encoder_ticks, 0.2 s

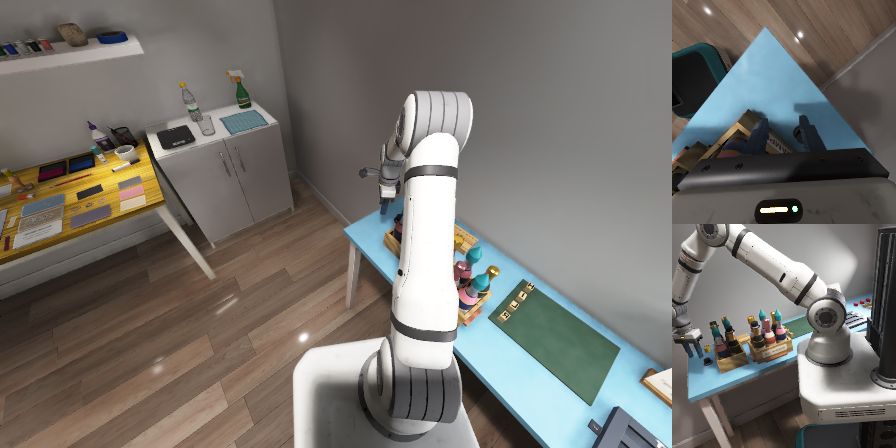R joints 13 43 93 0 45 -91, 630 -129 116, -1 0 -100, 98 -20 -1, 43. Torso joints 496. Base. Head -8 49. Camera 1 139 765, 65 -9 -75, -14 -99 0
2193,2532,3102,2047,2563,1014,43,496,0,0,2048,1957,2601

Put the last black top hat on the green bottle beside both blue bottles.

2250,2590,3038,2049,2563,945,40,496,0,0,2048,1956,2601
